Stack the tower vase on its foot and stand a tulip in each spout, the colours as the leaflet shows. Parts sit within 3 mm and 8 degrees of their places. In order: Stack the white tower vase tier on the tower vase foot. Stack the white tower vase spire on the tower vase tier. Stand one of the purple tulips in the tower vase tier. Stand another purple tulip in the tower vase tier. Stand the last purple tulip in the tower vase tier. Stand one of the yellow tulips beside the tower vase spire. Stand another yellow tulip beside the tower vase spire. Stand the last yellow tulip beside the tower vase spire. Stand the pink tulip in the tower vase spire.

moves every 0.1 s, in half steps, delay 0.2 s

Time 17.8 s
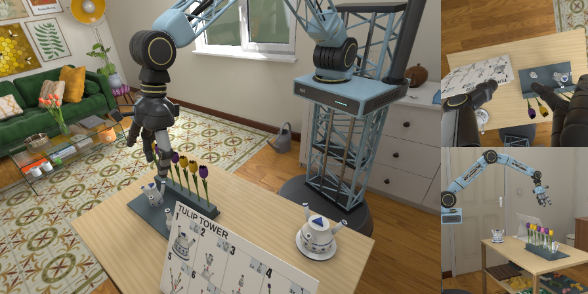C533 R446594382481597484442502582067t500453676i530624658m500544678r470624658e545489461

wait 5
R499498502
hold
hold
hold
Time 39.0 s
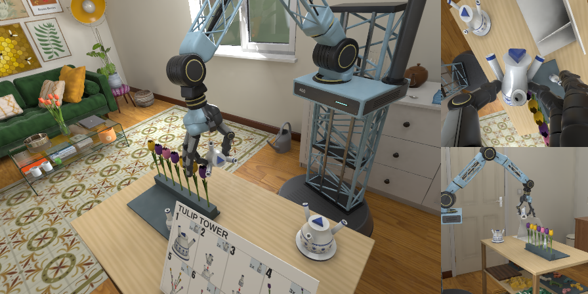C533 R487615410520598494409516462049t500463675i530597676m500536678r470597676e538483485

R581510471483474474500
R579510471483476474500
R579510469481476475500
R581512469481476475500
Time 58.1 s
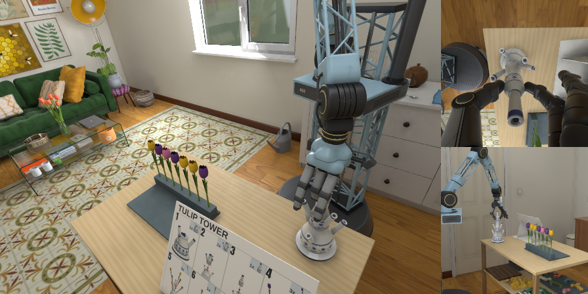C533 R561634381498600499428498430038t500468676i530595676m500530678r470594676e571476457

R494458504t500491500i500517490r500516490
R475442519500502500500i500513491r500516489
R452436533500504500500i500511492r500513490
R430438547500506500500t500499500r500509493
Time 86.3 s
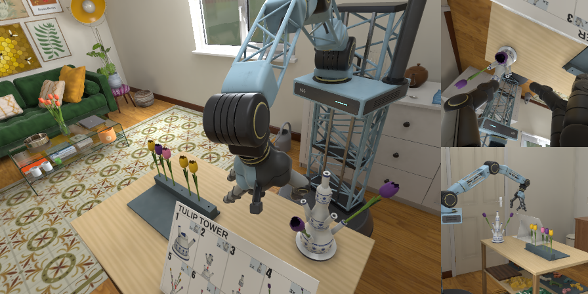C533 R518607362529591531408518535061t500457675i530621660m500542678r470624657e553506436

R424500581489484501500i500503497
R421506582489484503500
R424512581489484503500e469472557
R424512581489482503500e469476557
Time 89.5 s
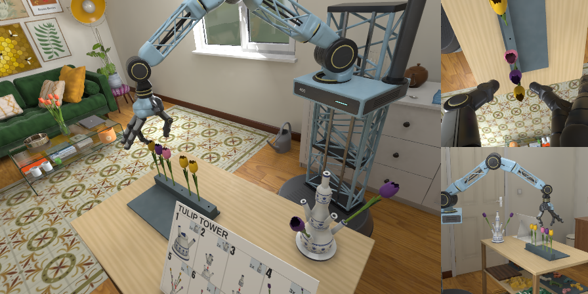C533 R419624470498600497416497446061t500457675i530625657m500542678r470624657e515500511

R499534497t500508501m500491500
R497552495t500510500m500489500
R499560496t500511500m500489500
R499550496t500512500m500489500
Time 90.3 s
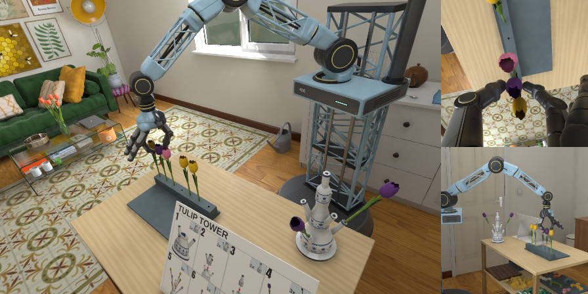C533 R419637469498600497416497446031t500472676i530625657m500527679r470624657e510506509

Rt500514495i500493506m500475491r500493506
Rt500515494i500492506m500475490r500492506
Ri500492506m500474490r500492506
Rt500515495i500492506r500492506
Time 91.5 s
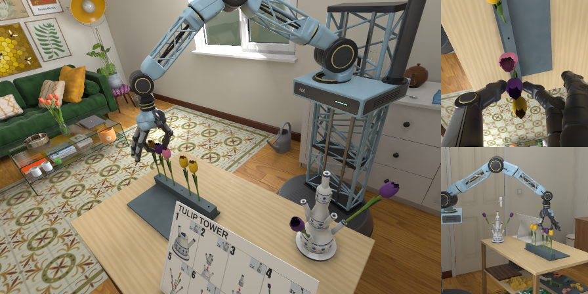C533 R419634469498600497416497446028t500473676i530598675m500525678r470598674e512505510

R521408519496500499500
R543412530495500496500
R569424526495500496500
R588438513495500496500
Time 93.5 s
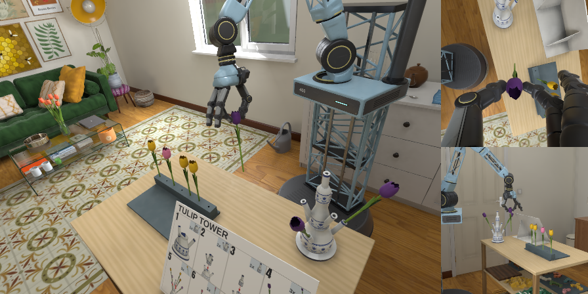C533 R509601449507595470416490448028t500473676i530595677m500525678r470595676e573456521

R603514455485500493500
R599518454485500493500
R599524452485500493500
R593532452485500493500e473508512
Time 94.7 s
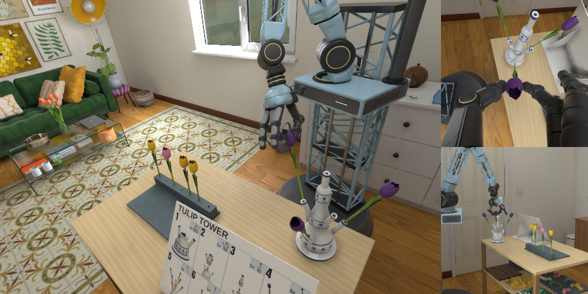C533 R547614428515587452415486449028t500473676i530595677m500525678r470595676e565459522

R499502497
R499506496
R500508494499500497500
R501508492
R501508492
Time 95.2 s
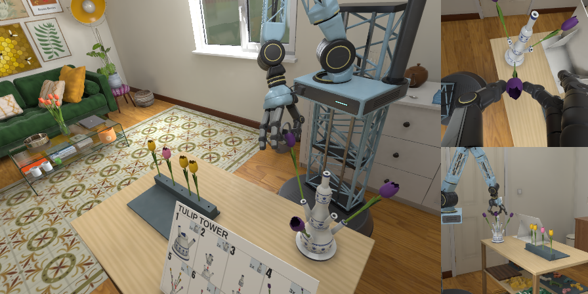C533 R547615428515587452415486449028t500473676i530595677m500525678r470595676e562460522

R502510492
R502510494
R501510496
R502510494
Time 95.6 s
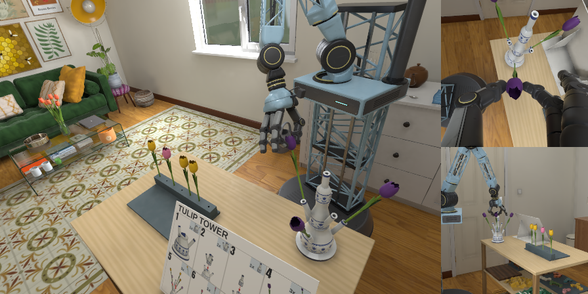C533 R547617426516586452415487449028t500473676i530595677m500525678r470595676e559462521

R502510494
R502510494
R501510496
R502510494
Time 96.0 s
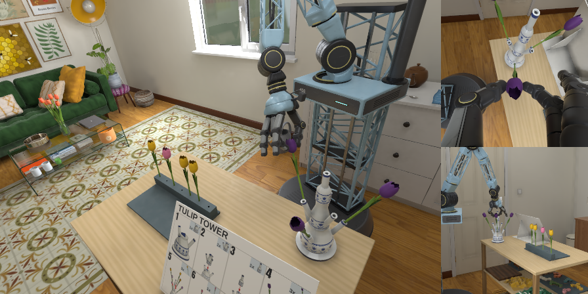C533 R548619425516586452415487449028t500473676i530595677m500525678r470595676e556464520

R502510494
R502510494
R502510494
R502510494
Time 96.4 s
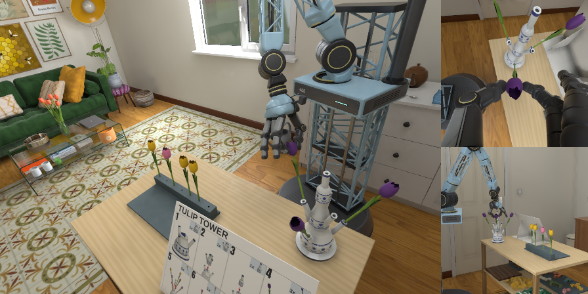C533 R548621424516586452415487449028t500473676i530595677m500525678r470595676e553465519

R502510494
R502510494
R502510494
R502510494
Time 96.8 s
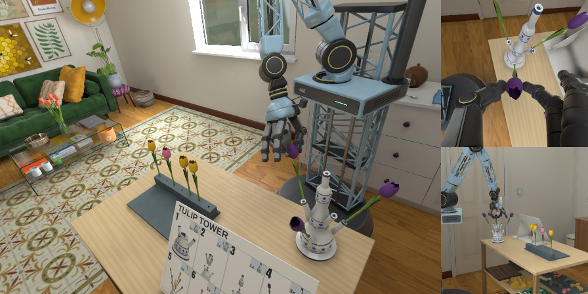C533 R548623422516586452415487449028t500473676i530595677m500525678r470595676e550467518

R501510496
R501510496
R502510494
R502508494
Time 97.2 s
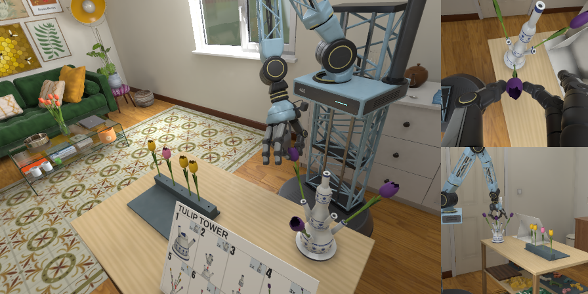C533 R549626421516586452415487449028t500473676i530595677m500525678r470595676e547469517

R502508494
R503508497
R501506496
R500500500
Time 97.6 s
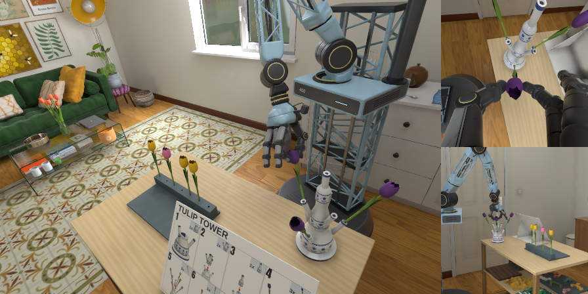C533 R549627420516586452415487449028t500473676i530595677m500525678r470595676e545471516

hold
hold
hold
hold
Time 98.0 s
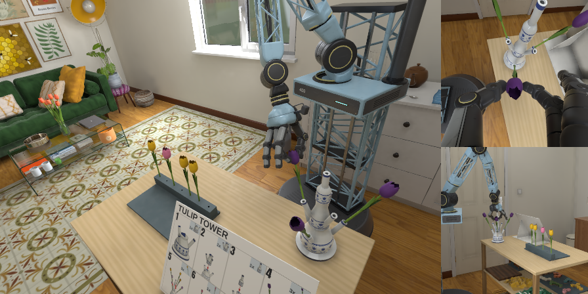C533 R549627420516586452415487449028t500473676i530595677m500525678r470595676e545470516

hold
R501502498t500510497m500483495
R501504498t500502499m500496499
Rt500499500m500501500
hold
Rt500499500
Rt500499500m500500499
R500498500t500496500m500503500
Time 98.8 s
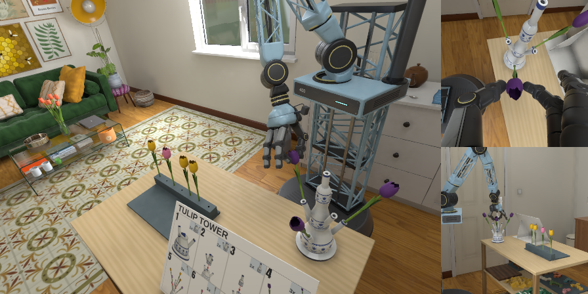C533 R549628420516586452415487449032t500472676i530595677m500527678r470595676e544471516

R499494504t500492500i500512493m500508500r500512494
R496480511t500490500i500518490m500510500r500519489
R489462520t500489500i500523486m500511500r500519489
R472448527504500501500t500491500i500517488m500508500r500516489
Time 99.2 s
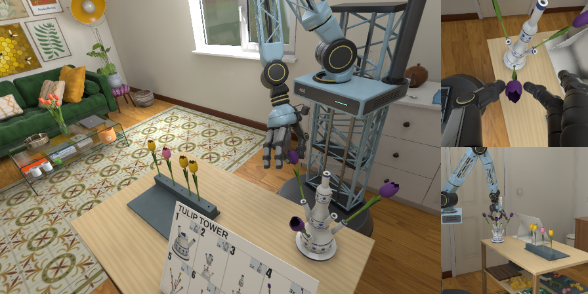C533 R549627421516586452415487449042t500466676i530601673m500532678r470601673e547469517

R452444531510500503500i500511491r500511491e593450492
R428446527513500504500t500497500e583458476
R409452523517500505500r500505496e560474471
R395460519517500505500r500506495e531488470
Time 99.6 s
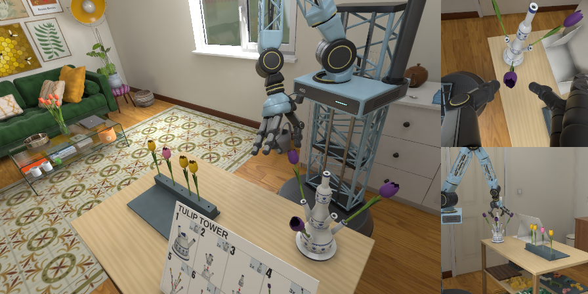C533 R542617426514588455415487449061t500457676i530619662m500541678r470619662e563460517

R392466516517500505500r500503497e509500473
R389470513517500505500r500504496
R388474510518500508500
R386480508518500508500
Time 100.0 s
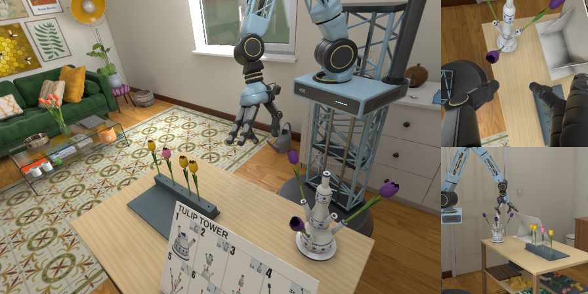C533 R521609430511593465416490447062t500456676i530619662m500541678r470622659e566459512

R387486504517500507500i500505496
R386498503517502507500
R386508501517502507500i500505496
R389518500516500509500i500504496
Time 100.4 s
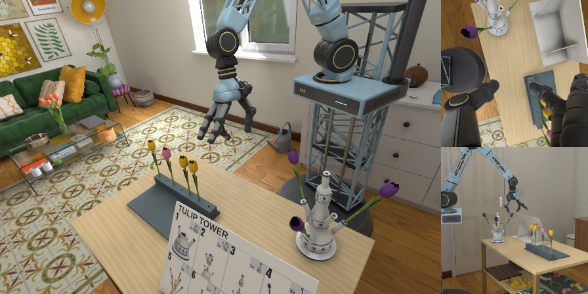C533 R498605432507597476416493446062t500456676i530620661m500542678r470625657e558464506

R389526500518500510500i500502498
R393538499518500510500
R400550497517502507500
R425558499514500509500
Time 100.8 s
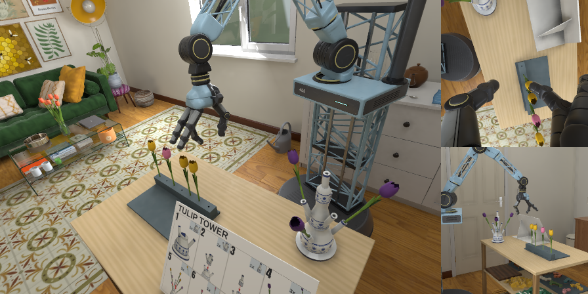C533 R474609433503599488416496446062t500456676i530624657m500542678r470625657e545473497

R452562499510500507500
R478550497506500506500
R492536498
R499518497
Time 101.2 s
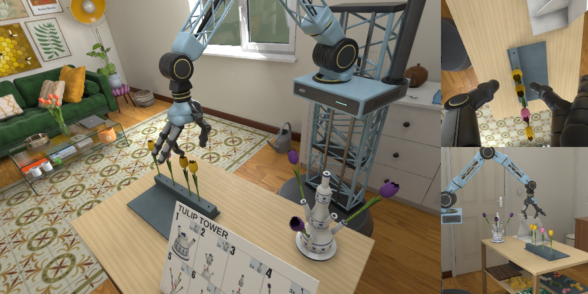C533 R460620433499600497416497446062t500456676i530625657m500542678r470625656e536483490

R502506501
hold
hold
hold
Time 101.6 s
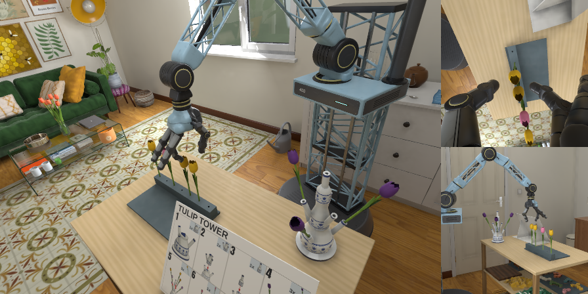C533 R460624433498600498416497446062t500456676i530625657m500542678r470625657e535483489

hold
R501518498t500503500m500497500
R499538497t500507500m500493500
R499556497t500510500m500490500
R496560499t500511500m500489500
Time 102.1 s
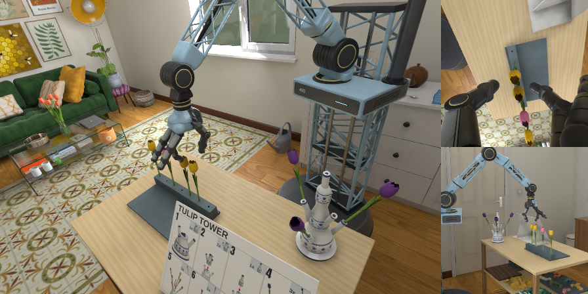C533 R460626433498600498416497446059t500457676i530625657m500540678r470625656e534485488

R500550500t500512500m500489500
R498532499t500508500m500493500
R502514501t500505499i500498501m500493498r500498502
Rt500509497i500494505m500485495r500494505
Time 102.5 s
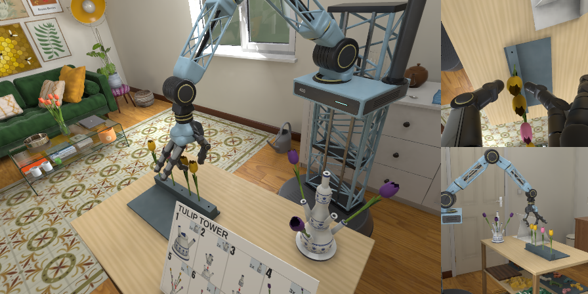C533 R459637432498600498416497446034t500470676i530625657m500527678r470625656e530490485

R500500500t500514495i500493506m500477491r500493506
Rt500514495i500492506m500477491r500492506
Rt500514496i500492506m500477492r500492506
Ri500492506r500492506
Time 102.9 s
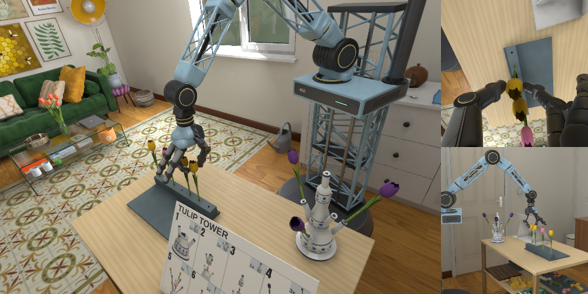C533 R460638432498600498416497446029t500473675i530619662m500525677r470619661e530490485

Rt500514495i500492505r500492505
Ri500492505r500492505
Ri500492505r500492505
Ri500492505r500492505
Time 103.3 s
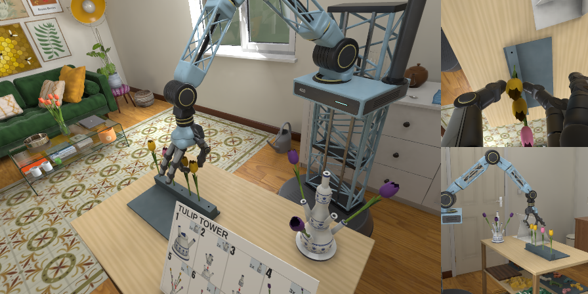C533 R460638433498600498416497446028t500473675i530608669m500525678r470609669e530490485

R500496500i500492504r500492504
R500478500r500493503
R502458501i500496502r500495502
R504442499i500497501r500497502
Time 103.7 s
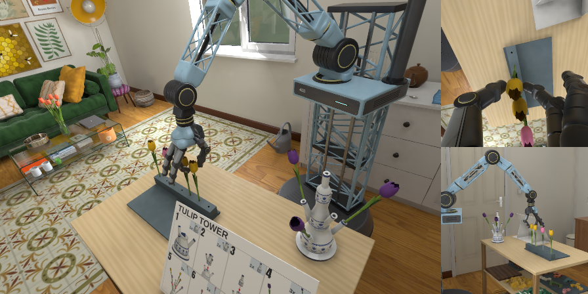C533 R460638433498600497416497446028t500473675i530598675m500525678r470599674e530489485

R510440495
R528446478504500499500
R551456460506500500500
R569458440508500502500e547472471
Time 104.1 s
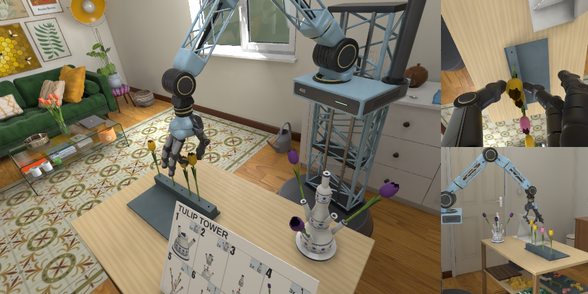C533 R461626432497600497416496446028t500473675i530595676m500525678r470596676e536483486

R578456433508500502500e553472466
R583454432510500501500e556474461
R583454430510500501500
R584454428510500501500
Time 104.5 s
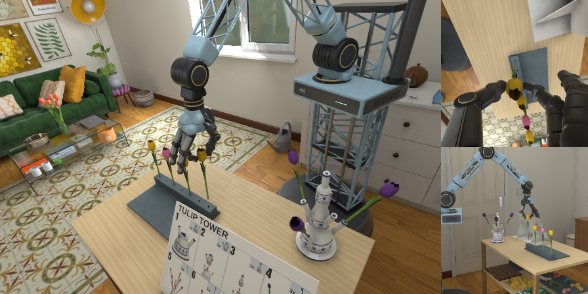C533 R475617420496600503416498446028t500473675i530594676m500525678r470595677e547477480

R583454430508500501500
R583456430508500501500
R581456429510500503500
R581454429510500503500
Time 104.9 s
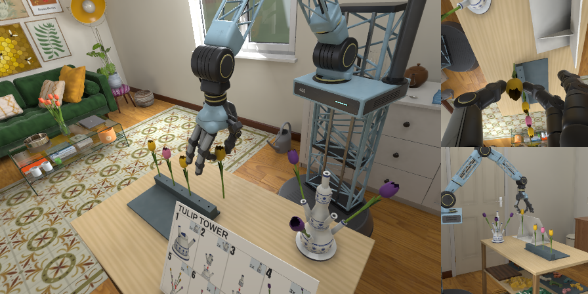C533 R492608405495599509416501446028t500473675i530594676m500525678r470595677e558474472

R583454430510500501500
R581454431508500501500
R581454431508500501500
R581452429508500501500
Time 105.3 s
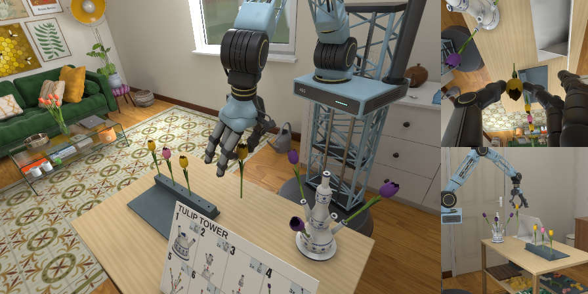C533 R509598391493599516416502446028t500473675i530594676m500525678r470595677e568472465

R581452429510500501500
R581454429510500501500
R581454429510500503500
R583454430508500502500
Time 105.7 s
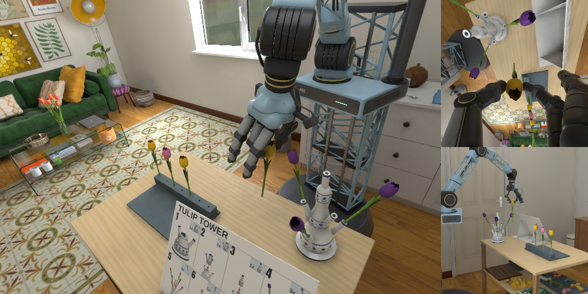C533 R526588376492597522416505447028t500473675i530594676m500525678r470595677e575474457

R583458430508500501500
R585464431510500501500
R588472429510500503500
R593486433510500503500e527540441
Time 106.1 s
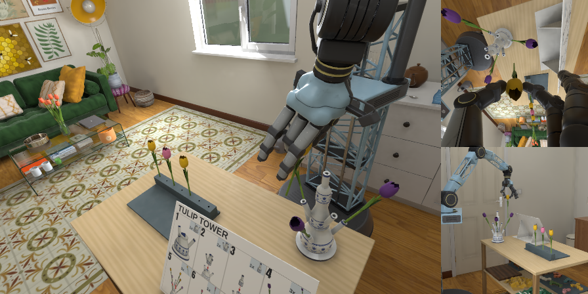C533 R543579362490596527415507447028t500473675i530594676m500525678r470595677e581479447

R594500436508500501500
R591528445508500501500
R587550457508500501500
R566564479508500502500
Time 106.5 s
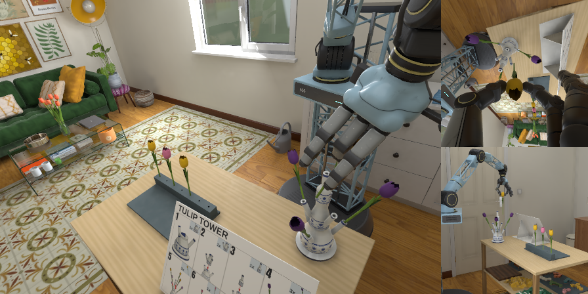C533 R562576348489594533415508448028t500473675i530594676m500525678r470595677e587487435

R535562496506500502500
R512548508
R501530511
R498514508
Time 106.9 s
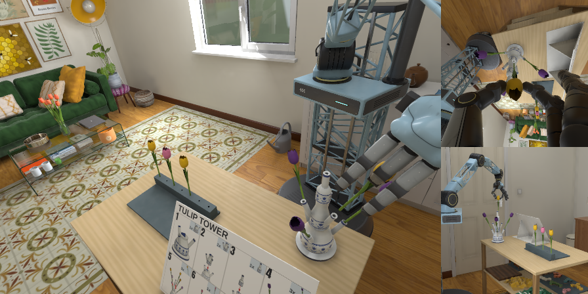C533 R573589344487591538415510448028t500473675i530594676m500525678r470595677e591493428

hold
hold
hold
R497500501
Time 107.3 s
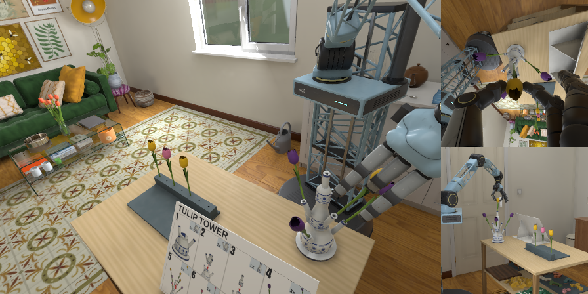C533 R573592345487592538415510448028t500473675i530594676m500525678r470595677e591493429

R495504503
R494508504
R494510504
R496508505
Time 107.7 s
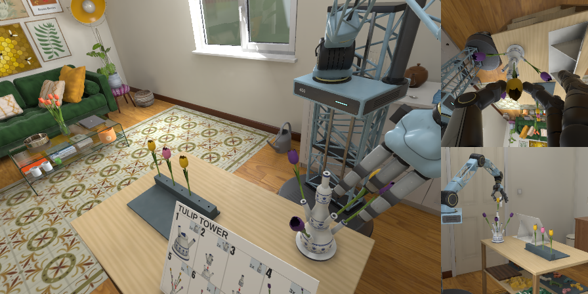C533 R573593346487592538415510448028t500473675i530594676m500525678r470595677e590493429

R498508506
R498510506
R498510506
R499510504
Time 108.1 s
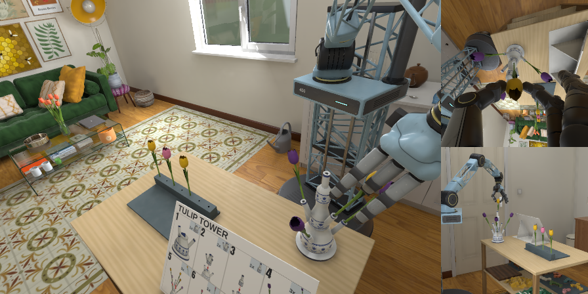C533 R572595346487592538415510448028t500473675i530594676m500525678r470595677e590493429

R499510504
R499510504
R498510506
R498508506
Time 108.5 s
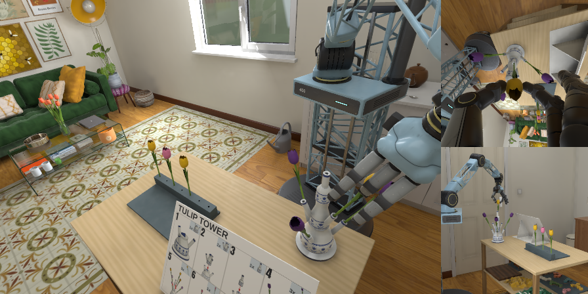C533 R572597347487592538415510448028t500473675i530594676m500525678r470595677e590493429

R498508506
R498510506
R498512506
R498510506
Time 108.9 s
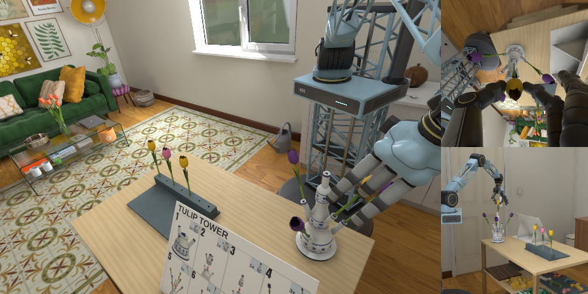C533 R571599348487592538415510448028t500473675i530594676m500525678r470595677e590493429

R499508504
R499508504
R498510506
R498512506
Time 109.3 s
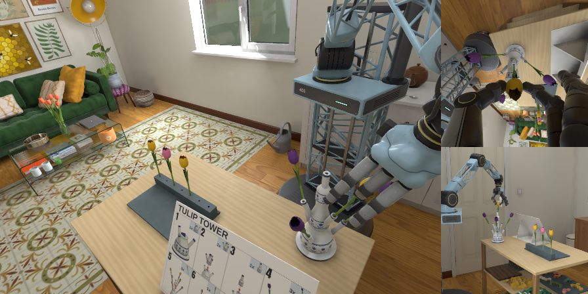C533 R571601349487592538415510448028t500473675i530594676m500525678r470595677e589493429

R498510506
R499510504
R498508506
R498510506
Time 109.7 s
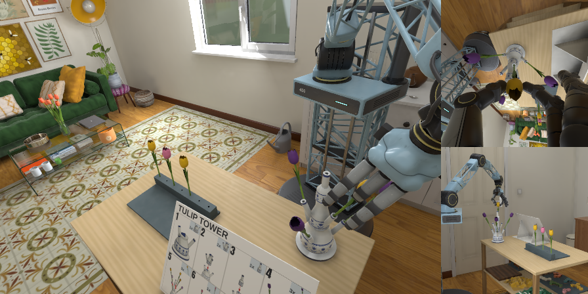C533 R571603350487592538415510448028t500473675i530594676m500525678r470595677e589493429

R498510506
R498510506
R499508504
R499506504
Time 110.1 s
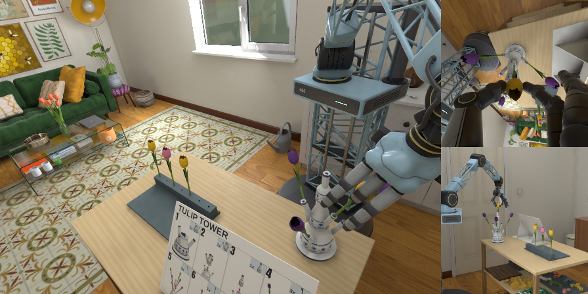C533 R571606351487592538415510448028t500473675i530594676m500525678r470595677e589493429

R499506504
R499506504
R499506504
R500500500
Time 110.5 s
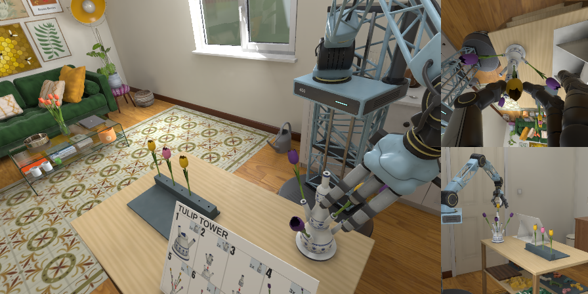C533 R571607352487592538415510448028t500473675i530594676m500525678r470595677e589493429

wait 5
R499502502t500509498m500484495
Rt500502499m500496499
R499504504t500499500m500501500
hold
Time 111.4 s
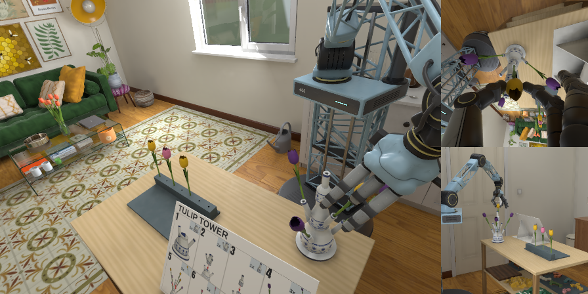C533 R571607352487592538415510448029t500473675i530594676m500525678r470595677e589493429

R499502502t500499500
R500498500m500501500
R500496500t500496500m500503500
R501492498t500491500i500513494m500509500r500512493
R502478492t500488500i500517491m500511500r500517491
